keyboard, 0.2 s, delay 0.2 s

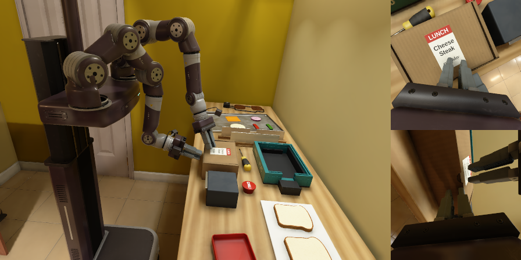R 43 533 897, 95 30 -9, 30 -95 -3, 14. L 96 497 920, 37 88 -30, -64 0 -77, 16. Base. Camera 606, 2 42 91, 100 -6 0

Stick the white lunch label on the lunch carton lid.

R> a5 r14 s27 z43 L> r22 w33 z36
